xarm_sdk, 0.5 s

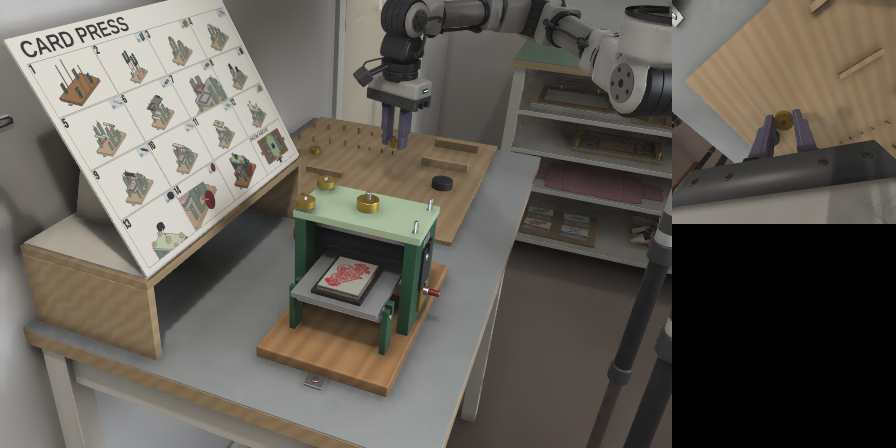R 647 14 120, 0 0 -100, 93 -36 0, 24. Base. Camera 357 1095 550, 30 -82 -48, -93 -37 4
arm.set_servo_cartesian([646.9, 13.6, 120.3, -179.9, 0.3, 69.1])
arm.set_gripper_position(189)
base.move(0.0, 0.0, 0.0)

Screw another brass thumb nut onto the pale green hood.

arm.set_servo_cartesian([629.3, 97.6, 140.6, -180.0, 0.5, 90.6])
arm.set_gripper_position(91)
base.move(-0.1, -0.1, 0.0)
